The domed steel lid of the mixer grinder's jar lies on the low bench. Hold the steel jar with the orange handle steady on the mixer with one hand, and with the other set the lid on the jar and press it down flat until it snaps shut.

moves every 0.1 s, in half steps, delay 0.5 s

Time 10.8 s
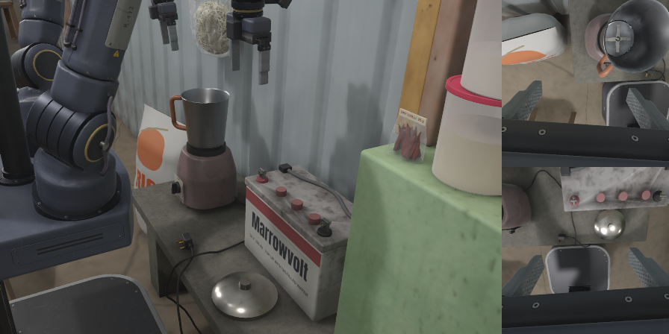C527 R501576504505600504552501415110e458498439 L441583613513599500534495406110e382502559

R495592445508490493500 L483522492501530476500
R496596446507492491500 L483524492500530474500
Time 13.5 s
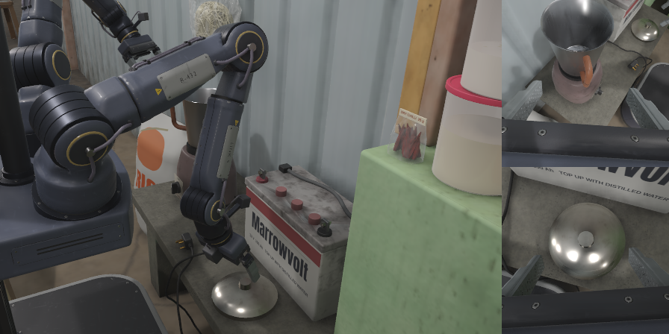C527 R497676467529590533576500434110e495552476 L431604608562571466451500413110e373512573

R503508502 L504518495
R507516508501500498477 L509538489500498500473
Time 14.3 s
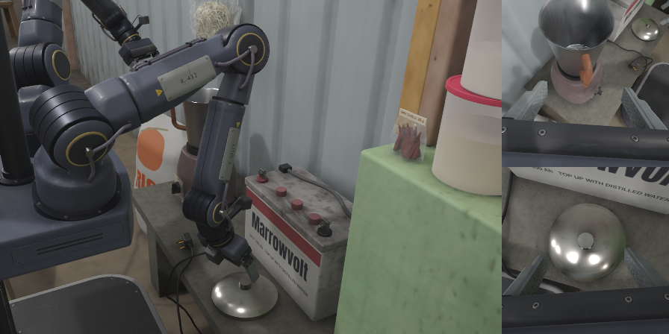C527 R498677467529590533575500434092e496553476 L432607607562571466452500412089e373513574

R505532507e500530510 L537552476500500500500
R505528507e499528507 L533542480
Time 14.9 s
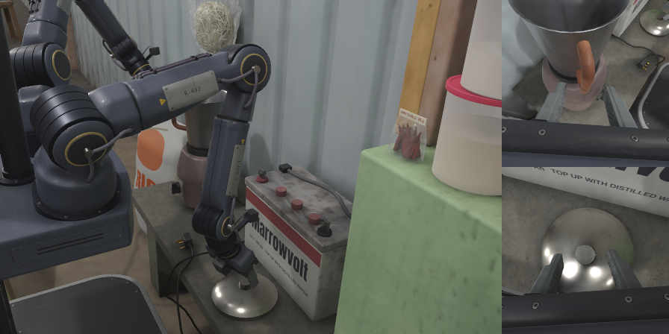C527 R502688472529590533575500434054e497563478 L441629601563570467452501412044e377523584

hold
R500500500500500500460 L498498499500500500460
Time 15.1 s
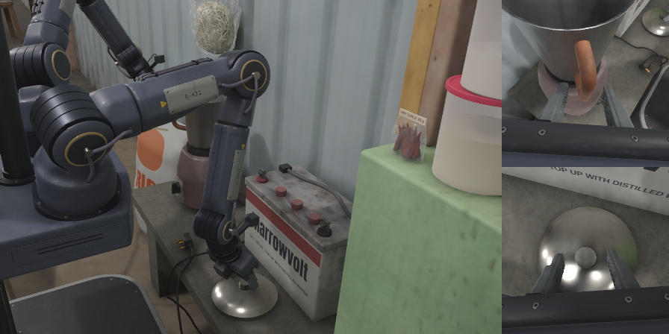C527 R503692473529590533575500434054e497566479 L445634599563570467452501412044e379527587

R500500500500500500460 L498498499500500500460
R498498499501500498460 L498498499502500501460
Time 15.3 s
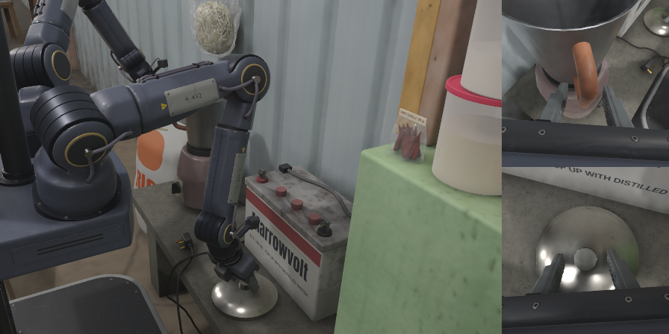C527 R503693473529590533575500434054e497567479 L447636597563570467452501412044e380528588

R498498499
R498500499500500500460 L500498497501500498472
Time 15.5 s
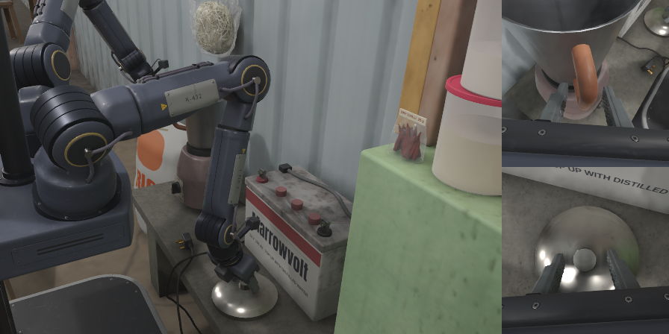C527 R503693473529590533575500434054e497568479 L447636597563570467452501412044e380528588

R500500500500500500464
hold
hold
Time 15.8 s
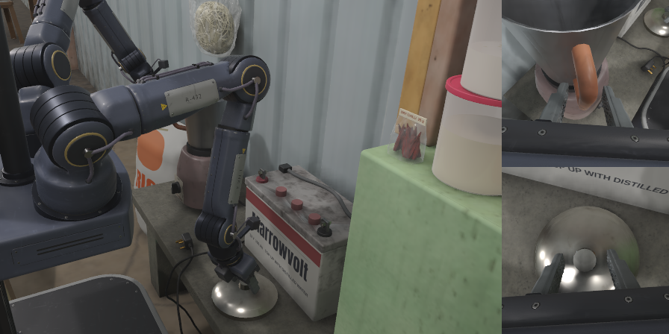C527 R503693473529590533575500434054e497568479 L447636597563571467452501412036e380528588

hold
hold
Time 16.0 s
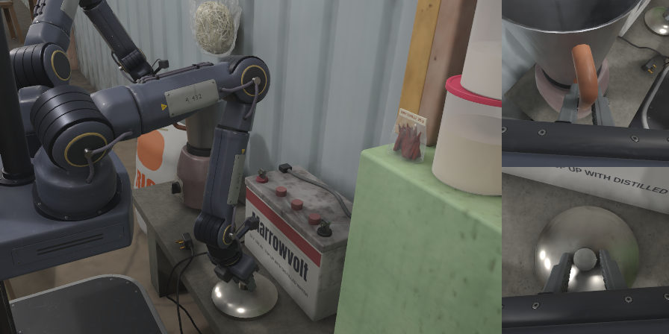C527 R503693473529590533575500434030e497568479 L447636597562571467452501412015e380528588

hold
hold
R500484497
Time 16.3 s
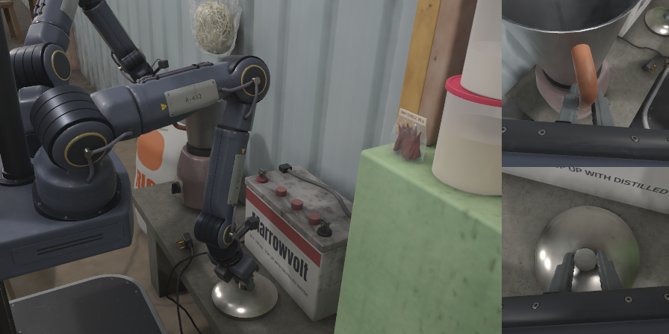C527 R503693473529590533575500434029e497568479 L447636597563571467452502412015e380528588

R498466499
R497440498
R495422496
R494410495e481406485
R492414494e475410483
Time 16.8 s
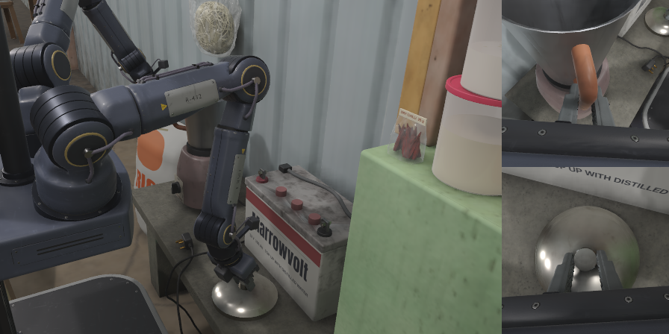C527 R503693473529590533575500434029e497568479 L447636597563571467452502412015e380528588

R492446497e483442486
R496480499e495480493
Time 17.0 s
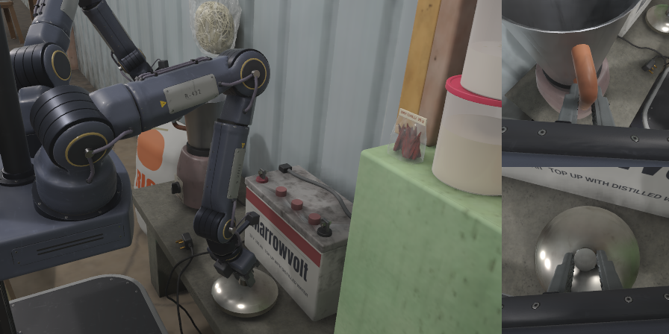C527 R503689473529590533575500434029e497564479 L447636597563571467452502412015e380528588

Re501498498
hold
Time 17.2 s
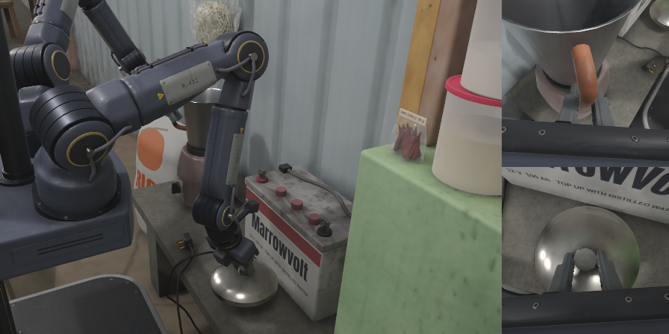C527 R502680472529590533575500434029e496556477 L447636597563571467452502412015e380528588

R501496498
R499472502
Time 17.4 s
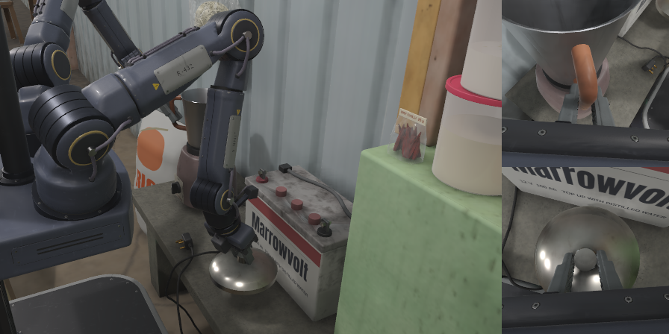C527 R501671472529590533575500434029e493546476 L447636597563571467452502412015e380528588

R498444506
R496416512e455404470
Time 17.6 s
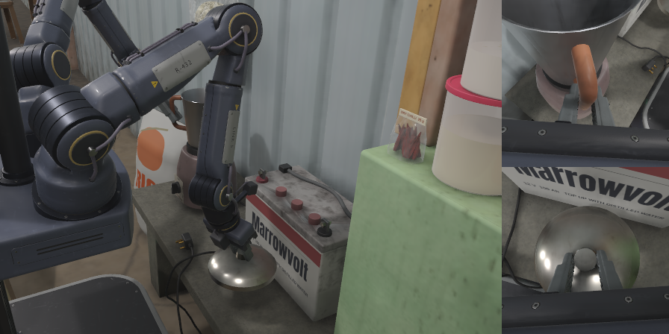C527 R501670472529590533575500434029e492543475 L447636597563571467452502412015e380528588

R495402516e439388455
R493394525502494501500e428382436
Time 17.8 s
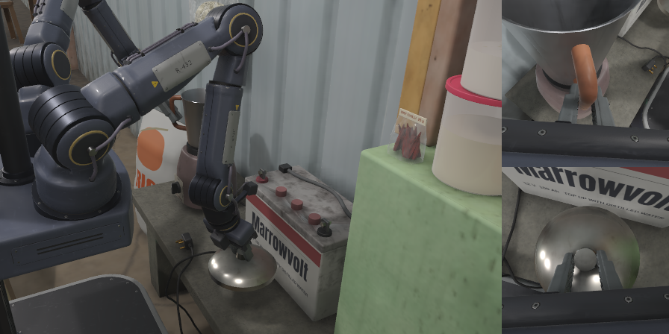C527 R501670472529590533575500434029e492543475 L447636597563571467452502412015e380528588

R491394531502490501500e426390419
R490394538500490500500e423402407
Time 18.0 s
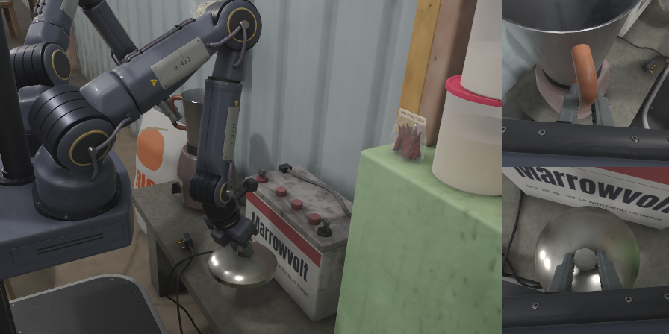C527 R501667472529590533575500434029e492541474 L447636597563571467452502412015e380528588

R488402544500490500500
R485406552500488500500
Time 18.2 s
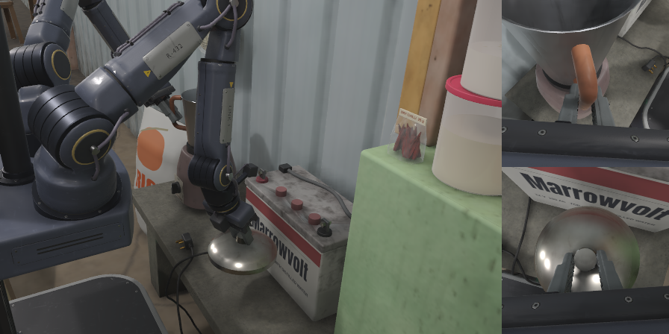C527 R501657474529590533575500434029e487531471 L447636597563571467452502412015e380528588

R483408560500488500500
R483416568500490500500
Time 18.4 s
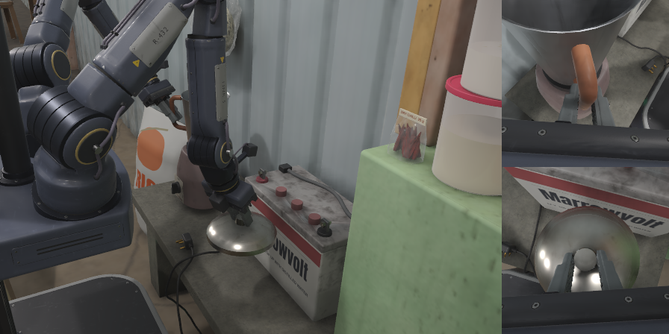C527 R500646477528590534577500436029e480519465 L447636597563571467452502412015e380528588

R479422575501490498500
R477430581503488500500
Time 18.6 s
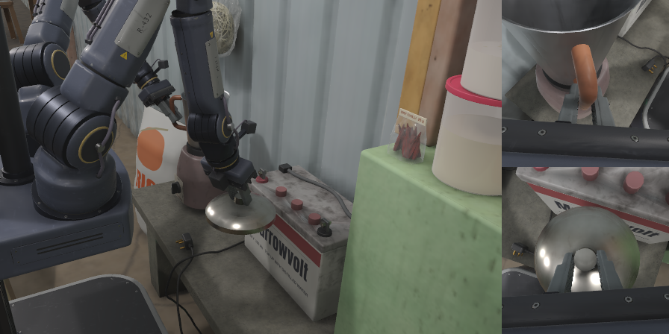C527 R499635481527590535579500439029e471508455 L447636597563571467452502412015e380528588

R475436587502488501500
R475444590500488500500
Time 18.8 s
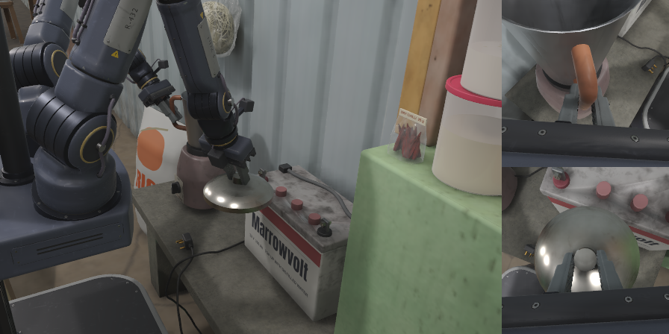C527 R497626487525590536582500442029e465501444 L447636597563571467452502412015e380528588

R473450596500488500500
R472458600502490501500
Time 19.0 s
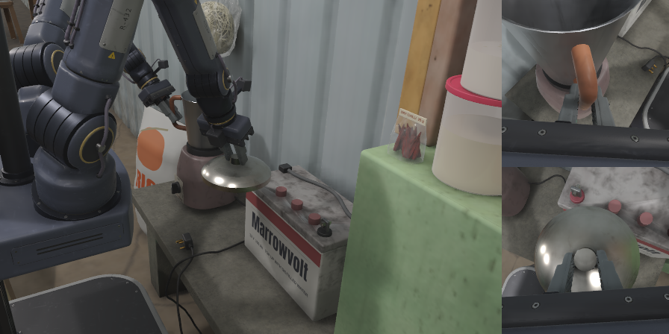C527 R495617494524590536584500445029e461499436 L447636597563571467452502412015e380528588

R471462602502490501500
R472466597501490498500
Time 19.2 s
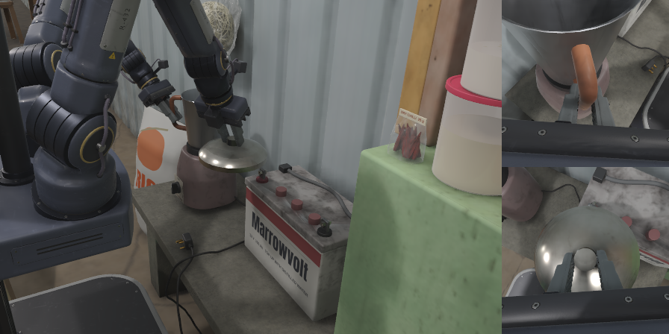C527 R493610503523590538586500449029e460498434 L447636597563571467452502412015e380528588

R472470600501488498500
R471474602503488500500
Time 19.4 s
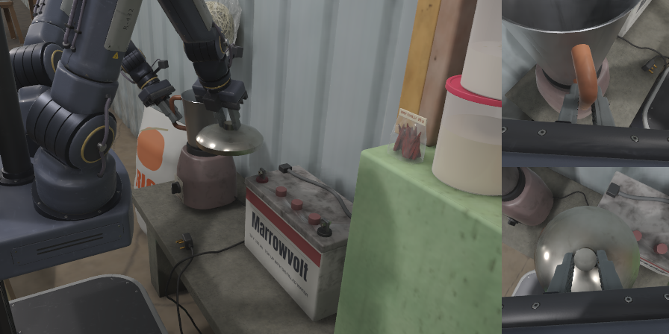C527 R490604513521590538588500453029e459498435 L447636597563571467452502412015e380528588

R471476602502490501500
R473478603500490500500
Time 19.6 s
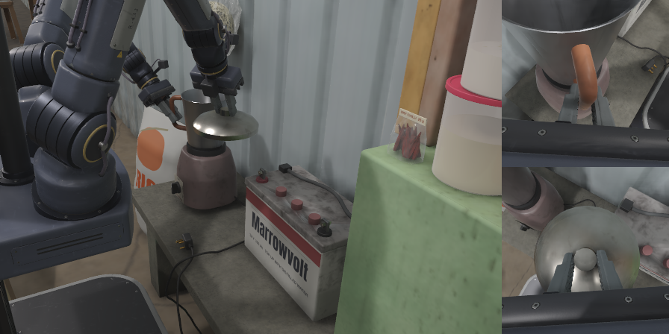C527 R488600524519590539590500456029e460499440 L447636597563571467452502412015e380528588

R471482605501488498500
R471486605503488500500
